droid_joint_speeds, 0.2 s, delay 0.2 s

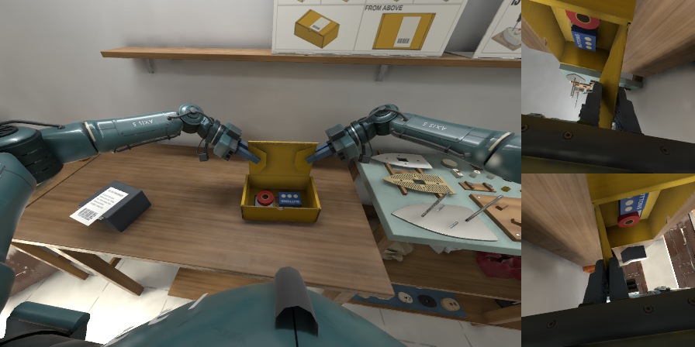R joints 91 35 -100 68 -31 65 -81, 554 -78 146, -11 80 -58, -99 -13 1, 6. L joints 88 45 -95 86 -43 49 -65, 536 85 147, 8 -82 -57, 100 9 0, 18. Torso joints 282. Base. Head 8 42. Camera 112 11 466, 74 10 -67, 14 -99 0

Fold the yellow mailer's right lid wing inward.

[0.00, 0.00, 0.00, 0.00, 0.00, 0.00, 0.00, 0.94, 0.01, 0.06, -0.02, 0.11, -0.04, -0.05, 0.05, 0.48, 0.000, 0.000, 0.000, 0.00, 0.00, 0.00]
